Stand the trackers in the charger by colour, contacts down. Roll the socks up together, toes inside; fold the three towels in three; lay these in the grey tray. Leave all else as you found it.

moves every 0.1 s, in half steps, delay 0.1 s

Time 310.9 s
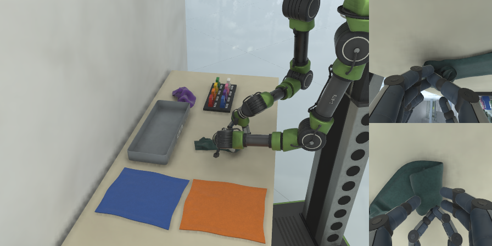C533 R555751593493600507576509435030t500476645i512523647m488523647e634695638 L547758584547574548428500570000t500503644i512497646m488496646e613695520

R513538487520508523500
R509542492515506518500
R506540496511504512500
R503534497506502508500
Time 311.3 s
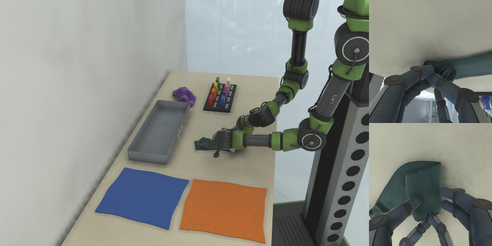C533 R556757592481597518570526434030t500476645i512523647m488523647e630695639 L547758584547574548428500570000t500503644i512497646m488496646e613695520

R503526499
R503520499
R504512501502500501500
R502506501
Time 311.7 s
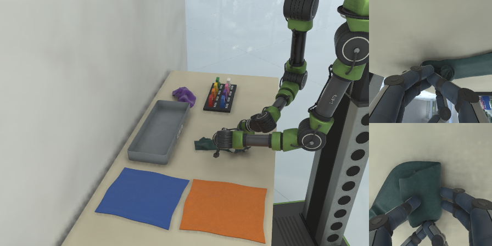C533 R556761591479596520569529434030t500476645i512523647m488523647e628695638 L547758584547574548428500570000t500503644i512497646m488496646e613695520

hold
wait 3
Rt500504500i500496500m500496500
R501500503t500505500i500495500m500495500
R499500504t500505500i500495500m500495500
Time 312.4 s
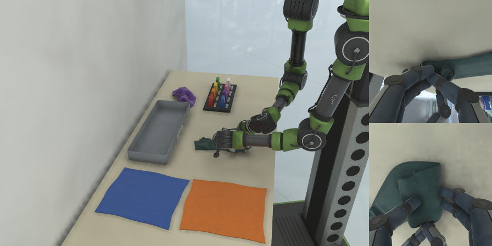C533 R556762591479596520569529434029t500476645i512522647m488523647e628696638 L547758584547574548428500570000t500503644i512497646m488496646e613695520

R496500505t500505500i500495500m500495500
R496502505t500505500i500495500m500495500
R496502505498498499500t500505500i500495500m500495500
Rt500505500i500495500m500495500
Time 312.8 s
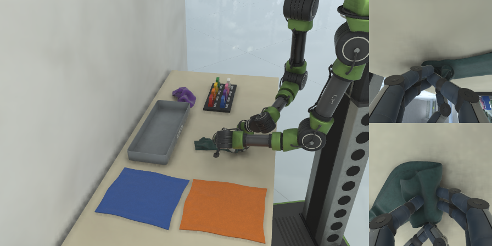C533 R556762592479596520569529434018t500482646i512516647m488517647e628695638 L547758584547574548428500570000t500503644i512497646m488496646e613695520

R499500504t500506500i500495500m500495500
R499500502500500500500t500506500i500494500m500494500
Rt500502500i500494500m500494500
R502502501t500501499i500494499m500494499
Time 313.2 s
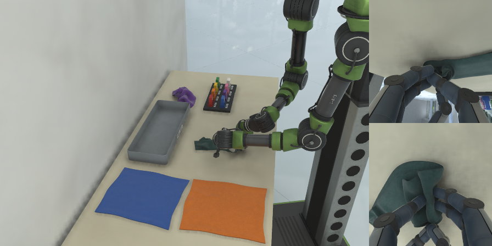C533 R555762593479596520570529435009t500485646i512512647m488512647e629695638 L547758584547574548428500570000t500503644i512497646m488496646e613695520

Ri500493499m500493499
Ri500493499m500493499
Ri500493499m500493499
Ri500493499m500493499
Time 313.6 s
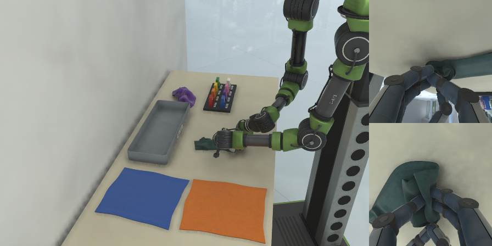C533 R555762593479596520570529434006t500484646i512506648m488507648e629695638 L547758584547574548428500570000t500503644i512497646m488496646e613695520

Rt500506498i500496498m500495498
Rt500511496i500492496m500492496
Rt500516494i500489494m500489494
Rt500516493i500488494m500488494
Rt500516494
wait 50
R499498502497500497500
R497494503496498494500 L501496498
R494486504489496488500 L501492496500498500500
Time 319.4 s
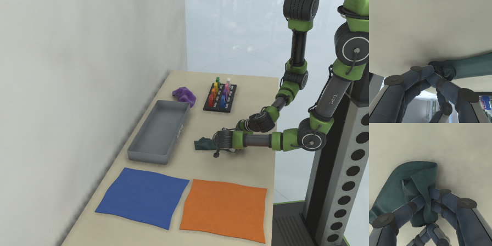C533 R555762593480596519570528434003t500485646i512505647m488505647e629695638 L547758584547574548428500570000t500503644i512497646m488496646e613695520

R491482508485492482500 L500486494
R488480511481490479500 L500482494500496500500
R484480512480488477500 L499478491500494500500
R481482513479488474500 L495476490500492500500
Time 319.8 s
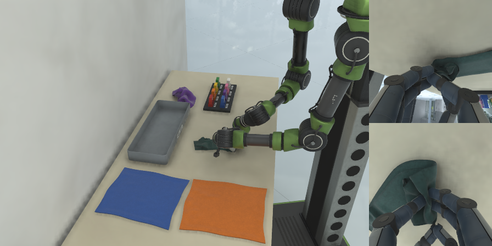C533 R553759594489599510575515436003t500485646i512505647m488506647e632695638 L546756583546574549427500568000t500503644i512497646m488496646e614695519

R479484512477486474500 L491474489500492500500
R477486514479484474500 L485478493502492501500
R477488514479484474500 L482482496502492501500
R475490513481484473500 L479486501500492500500t500499500i500501500m500501500
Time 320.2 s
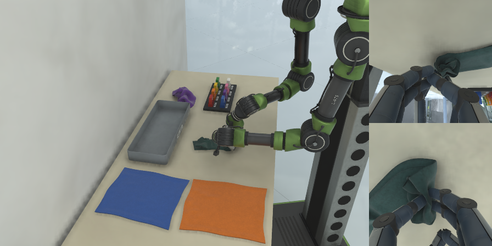C533 R550757596504600498581495441003t500486645i512505647m488506647e634695635 L544753581544574551424500565000t500503644i512497646m488496646e615696519

R474492515481484473500 L477490505500494500500
R472494514482482471500 L479492508500494500500t500499500m500501500
R472496514482482471500 L480494508500494500500t500499500
R473498512484482472500 L482496509499494502500m500501499
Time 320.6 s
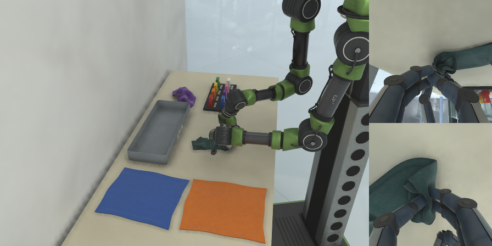C533 R546756598521597488584476451003t500486645i512505647m488506648e630696629 L541751582542574553422500562000t500504645i512496647m488495647e614695519

R475500513484482472500 L483498507500494500500t500500499
R475502513486482472500 L485500508t500499500
R475502513486480470500 L485500508500496500500
R473502512488480471500 L487500506500496500500t500498499i500502499m500502499
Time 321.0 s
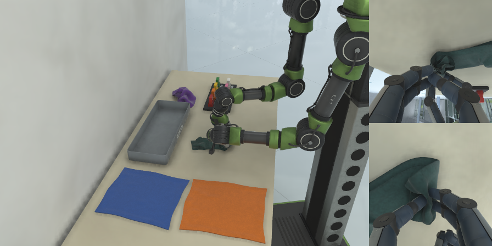C533 R542756600538591483583458462003t500486645i512505647m488506648e621697625 L537751584540574554420500560000t500504645i512496647m488495646e612695520

R473504512489480469500 L487500506499496502500t500499500m500501500
R475504513489482469500 L490500505499496502500
R475506511489482469500 L490500505500496500500t500499499
R477506512490484472500 L492500506500496500500t500499500i500501500
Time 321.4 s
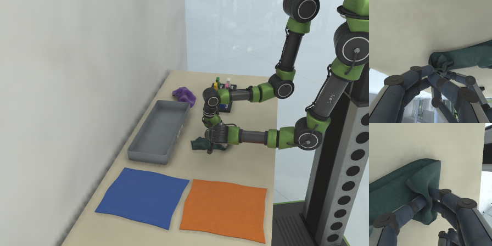C533 R538757602555581482577442474002t500486645i512505647m488506648e608696622 L535751585539574555418500558000t500504645i512496647m488495647e610695520

R480506508492486472500 L494500504
R485506508494490479500 L496500505
R490504505497494484500 L497500503t500500499
hold
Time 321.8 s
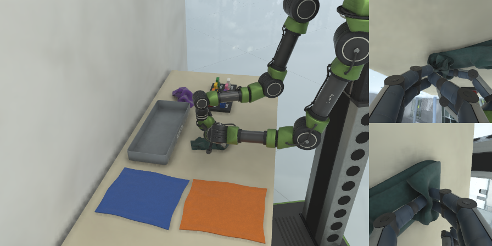C533 R535758603568571483569430483002t500486645i512505647m488506648e595694621 L534751586538574555418500557000t500504646i512495647m488495647e609694521

hold
Lt500499500i500502499m500502499
Lt500498500
hold
hold
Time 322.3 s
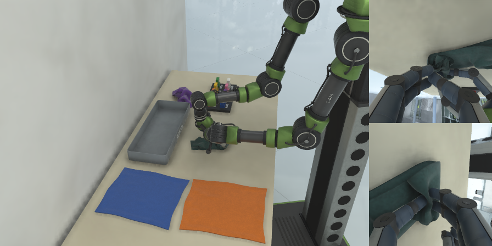C533 R534758604570570484568428484002t500486645i512505647m488506648e592693621 L533751586538574555418500557000t500504645i512496647m488496647e609694521

Lt500499500m500501500
Li500501500
R501500498
Lt500500499
Li500501500m500501500
Li500501499
Lt500499500i500501499m500501499
Lt500498500m500502499
Li500501499
hold
Lt500499500m500501500
hold
hold
Li500501500
Lt500500499
hold
hold
Lt500499499
Lt500498500i500502499m500502499
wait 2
Lt500499499i500501499m500501499
Li500501500
hold
Lt500498499i500502499m500502499
hold
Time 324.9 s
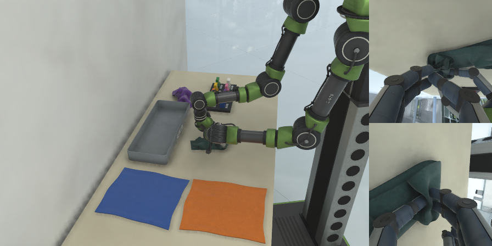C533 R534758604570570484568428484002t500486645i512505647m488506648e592693621 L533751586538574555418500557000t500505645i512496646m488496646e609694521

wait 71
L502500501
L503504503
L505512510500498500500
L506518514
L507520517
L507522517
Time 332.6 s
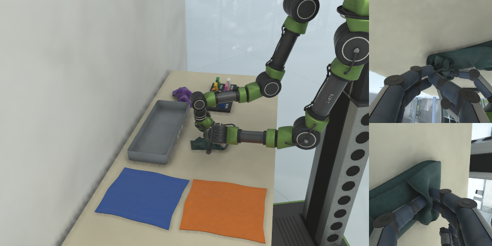C533 R534758604570570484568428484002t500486645i512505647m488506648e592693621 L534753587538574555417500556000t500505645i512496646m488496646e608694521

L508520515
L508518513
L505512510t500496499i500503499
L504508508t500493498i500505498m500505498
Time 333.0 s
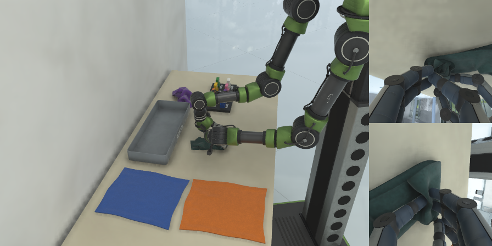C533 R534758604570570484568428484002t500486645i512505647m488506648e592693621 L535757590538574555417500556000t500505645i512496646m488496646e608694522

Lt500491496i500507497m500507497
hold
hold
Li500507497
hold
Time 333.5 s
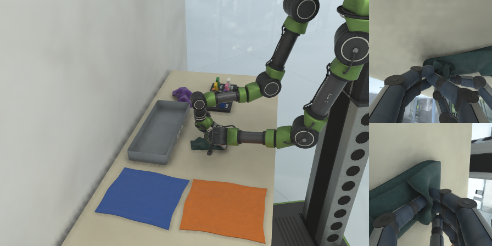C533 R534758604570570484568428484002t500486645i512505647m488506648e592693621 L535758591538574555417500556000t500503644i512497646m488496646e608694522

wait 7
R497500501498498499500t500512495i500490495m500490495
R495498503t500506497i500499497m500498497
Rt500498500i500508499m500507499
R497498501t500495500i500510499m500509499
Rt500495501i500509500m500509500
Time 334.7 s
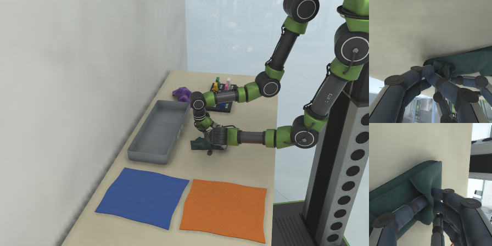C533 R534758604570569483567428485007t500486645i512510646m488510647e591693621 L535758591538574555417500556000t500503644i512497646m488496646e608694522

Rm500506500
Ri500502500m500502500
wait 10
R498498499
R491496501501500503500
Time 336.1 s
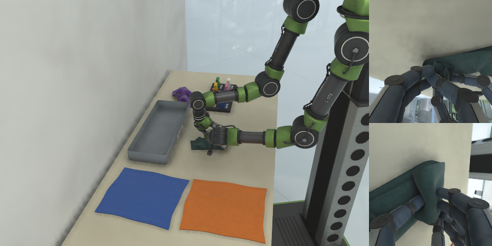C533 R533758604570569484567428485018t500482646i512517646m488517647e591693621 L535758591538574555417500556000t500503644i512497646m488496646e608694522

R480490504503500509500
R471482505505502516500
R475470505507502525500
R489462503509504532500
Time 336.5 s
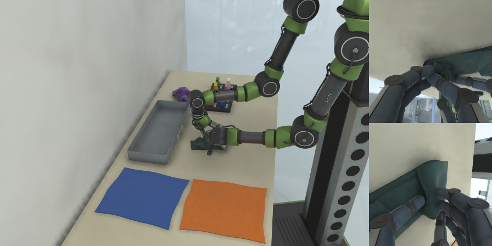C533 R530757605566573484571432483018t500482646i512517646m488517647e590693621 L535758591538574555417500556000t500503644i512497646m488496646e608694522

R499460502509506537500
R508462501511508539500
R511470499511510539500
R513478498511510539500
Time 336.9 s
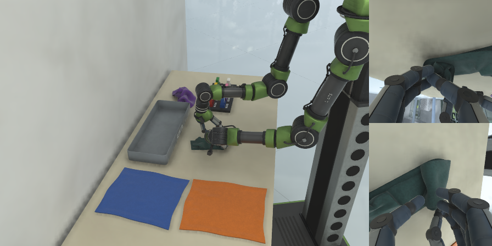C533 R528751605549586487583449477018t500482646i512517646m488517647e600695621 L535758591538574555417500556000t500503644i512497646m488496646e608694522

R518486497512510540500
R525490495512510540500
R533494494512510540500
R538494491513510538500
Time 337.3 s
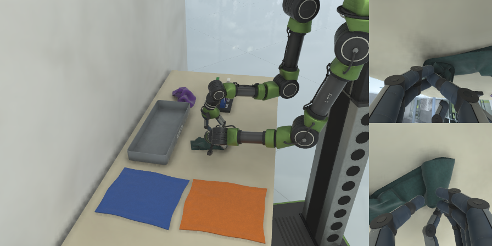C533 R531749605528596491591471469018t500482646i512517646m488517647e613697623 L535758591538574555417500556000t500503644i512497646m488496646e608694522

R538494491512508533500
R534496492510508528500
R525498493508506521500
R518500495504504514500
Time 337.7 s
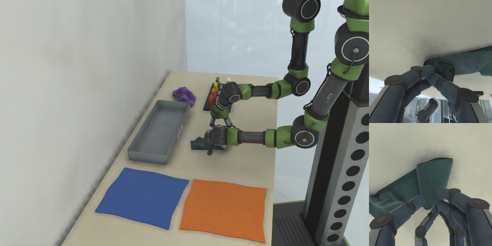C533 R536748604509600497592490463018t500482646i512517646m488517647e627697627 L535758591538574555417500556000t500503644i512497646m488496646e608694522

hold
hold
hold
hold
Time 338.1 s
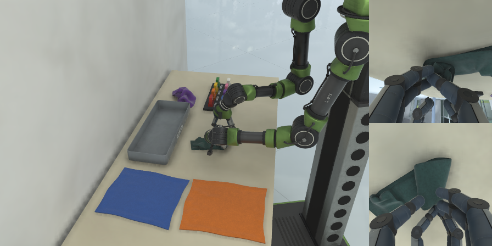C533 R537748603505600498592495462018t500482646i512517646m488517647e631696629 L535758591538574555417500556000t500503644i512497646m488496646e607694522

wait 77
R505500497503502503500t500494500i500506500m500506500
R509500497506506508500t500493500i500507500m500507500
R517504493508510515500
R525506489510514520500
R529512488513518525500m500501500
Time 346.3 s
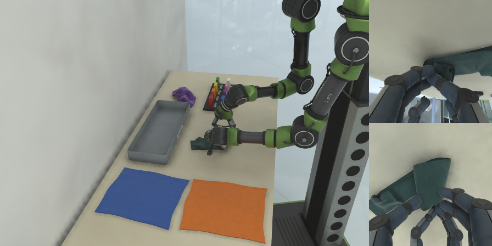C533 R538749603501600500591499460030t500476646i512522646m488523647e633696630 L535758591538574555417500556000t500503644i512497646m488496646e607694522

R531518487514520530500
R525530489515522530500
R520538492517520531500
R513544494515516526500
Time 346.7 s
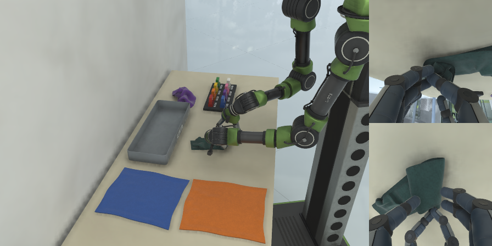C533 R543752601486599509585516450031t500475646i512524646m488524647e636695636 L535758591538574555417500556000t500503644i512497646m488496646e607694522

R508542494511512518500
R505538497507508511500
R505530497504504506500
R504522499
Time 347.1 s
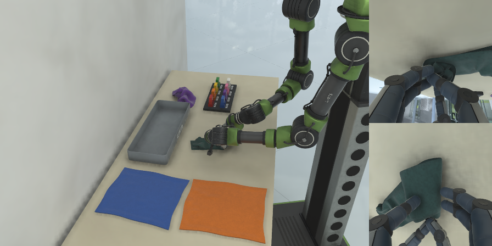C533 R544759601476596517578530446031t500475646i512524646m488524647e634695638 L535758591538574555417500556000t500503644i512497646m488496646e607694522

R503514499
hold
R502504501
hold
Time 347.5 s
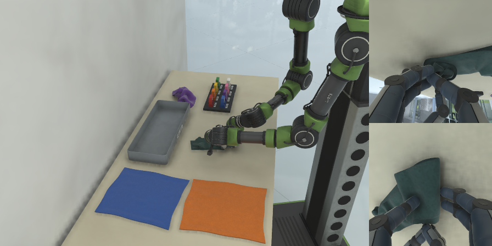C533 R544762600475595518578531445032t500475646i512524646m488524647e633695638 L535758591537574555417500556000t500503644i512497646m488496646e607694522

Rt500501500
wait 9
R500500500499500502500t500505500i500495500m500495500
hold
R497500501t500505500m500495500
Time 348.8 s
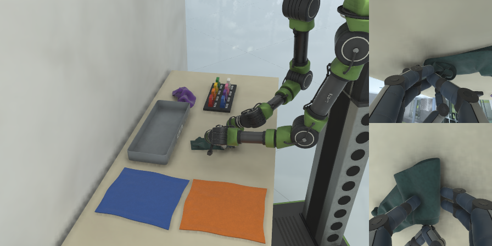C533 R544762601475595518578531445030t500476646i512523646m488523647e633695638 L535758591538574555417500556000t500503644i512497646m488496646e607694522

R495500503t500506500i500495500m500495500
R494500504t500506500i500495500m500495500 Lt500500499i500501500m500502500
R494500504498500499500t500506500i500495500m500495500 Lt500498499i500503499m500502499
R495500503t500506500i500495500m500494500 Lt500495498i500505498m500504498
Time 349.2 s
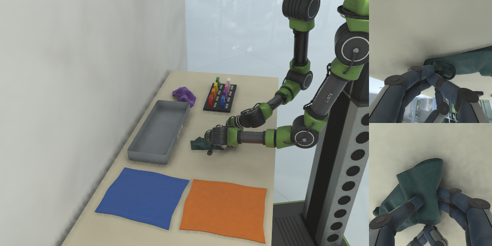C533 R543762601474595518578532445019t500481646i512517647m488517647e633695637 L535758591538574555417500556000t500503645i512496647m488496646e607694522

Rt500507500i500495500m500494500 Lt500491497i500507497m500506497
Rt500502499i500494500m500493499 Li500507497m500506497
Ri500494500m500492499
Ri500493499m500492499
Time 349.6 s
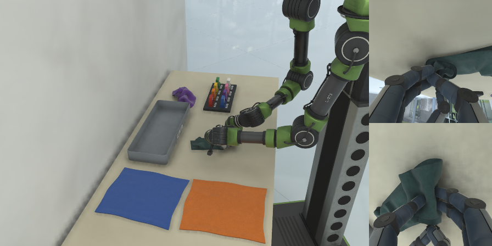C533 R542762601474595517578531445013t500484647i512514647m488513648e634695637 L535758591537574555417500556000t500503645i512497647m488496646e607694522

Ri500493499m500493499
Ri500493499m500492499
Rt500503499i500493499m500492499
Rt500503499i500492499m500492499
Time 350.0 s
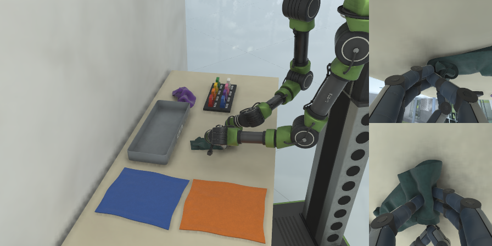C533 R542762601474595517578531445010t500482646i512509648m488509648e634695637 L535758591538574555417500556000t500502645i512497647m488496646e607694522

Rt500503499i500492499
Rt500506498i500495498m500494497
Rt500512496i500492496m500491496
Rt500517494i500489494m500487494
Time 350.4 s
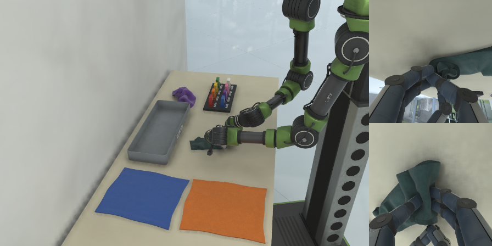C533 R542762601474595517578531445009t500480647i512506648m488505648e634695637 L535758591537574555417500556000t500502645i512497647m488496646e607694522

Rt500518493i500488494m500487494
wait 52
R499496502499500497500 L503496499
R497492503498498493500 L503494497
R494486504494496487500 L502490494500498500500
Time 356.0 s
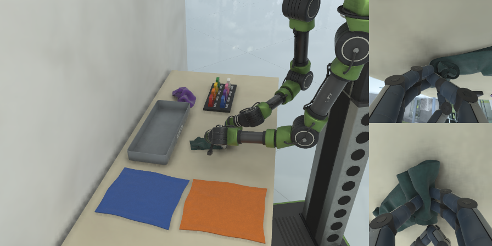C533 R542761602475595517578530445007t500481646i512506647m488505648e634695637 L535758591537574555417500556000t500502645i512497647m488496646e607694522

R490482505489494482500 L502486494500496500500
R486478506485492476500 L501482492
R483478507481490473500 L501478490500494500500
R480478508482486471500 L498474487502492501500t500503500i500499500m500500501
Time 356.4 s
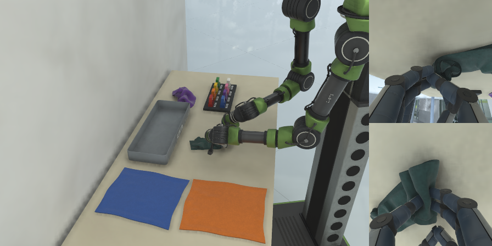C533 R540759602486598510582518446007t500482646i512506647m488505648e634695635 L535755590537574556416500555000t500502645i512497647m488496646e609694522

R479482508482486471500 L497474484500490500500
R477486507484484472500 L490476486500492500500
R475488507484484472500 L482482490500492500500t500499500i500501499m500501499
R472490508485484470500 L474486496500492500500m500502499
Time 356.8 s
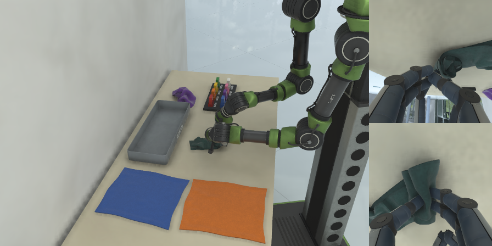C533 R537756603502600500588498452006t500482646i512506647m488505648e632696630 L534752587534574558414500550000t500505645i512496647m488496647e611695520

R470492507485484470500 L473490500i500502500
R470494507486482470500 L475494500500494500500m500501499
R473496506486482470500 L477496501500494500500i500501500
R473496506489482469500 L479498501
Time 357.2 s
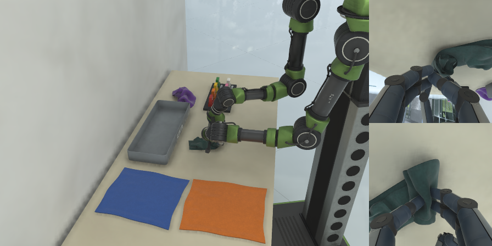C533 R533756604520598492590479462006t500483645i512506648m488505648e622697625 L529750587532574559412500547000t500505645i512496647m488496647e609694521

R473498506489484469500 L479498501499496502500
R471500505490484467500 L481498500499496502500m500501500
R469500505490484467500 L483500501500494500500
R470502503490484467500 L485498501
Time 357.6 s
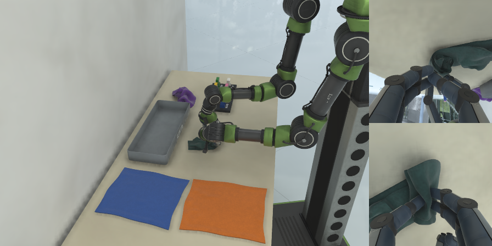C533 R528756605538592489588461472005t500483645i512506648m488505648e610697622 L525750587530574560411500545000t500505645i512496647m488496647e606694522

R470502503491484468500 L487498502500496500500
R472504503491484468500 L487498502500496500500
R472504503493484468500 L489500503500496500500
R474506502495486469500 L489500501
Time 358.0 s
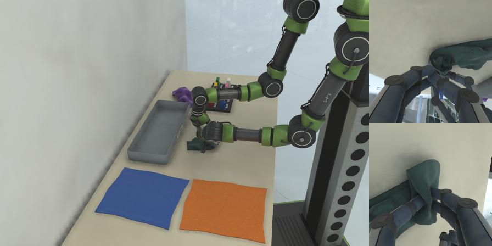C533 R523756606556582488580443482005t500484645i512506648m488505648e594694621 L523750588529574561409500542000t500505645i512496647m488496647e605693522

R477506501494488473500 L491500501
R483504501497490478500 L494500500499498502500
R489502501497492484500
L500498500500498500500
